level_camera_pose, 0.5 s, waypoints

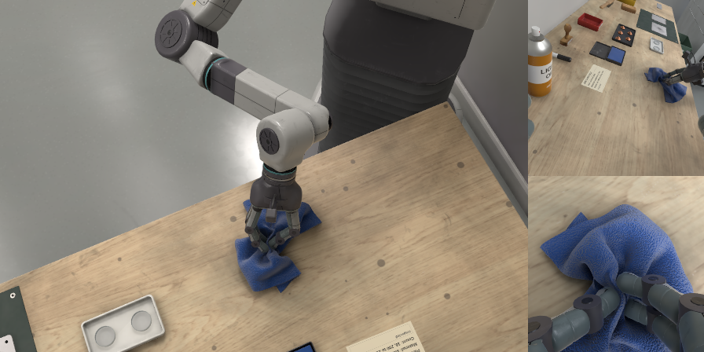R -50 1202 395, -14 83 -53, -99 -8 13, 0, tips 0 -6 142, 12 9 145, -12 12 146. L 466 940 382, -81 45 -38, -53 -25 81, 126, tips 0 75 145, 12 -74 147, -12 -74 147. Camera 2125, -5 91 40, 100 5 0
R487801349486583447401492513000t500500500i500500500m500500500 L616735346419545462447475581126t500500500i500500500m500500500

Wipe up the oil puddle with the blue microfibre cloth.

R493802336487584447401492513000t500516491i500483492m500483493 L617735345
